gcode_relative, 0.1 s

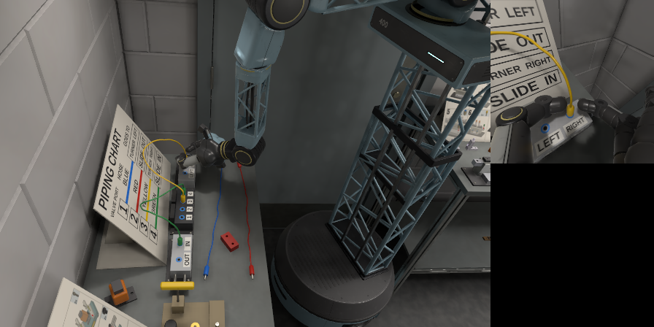R 714 -214 86, 55 -67 -50, -77 -64 0, 16, tips 0 -21 158, 30 124 157, 0 19 160, -30 124 157. Camera 958 721 955, -34 -65 -68, -92 38 9

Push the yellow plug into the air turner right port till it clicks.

G91 G1 X0.0 Y0.0 Z0.0 A0.0 B0.0 C0.0 S6.6
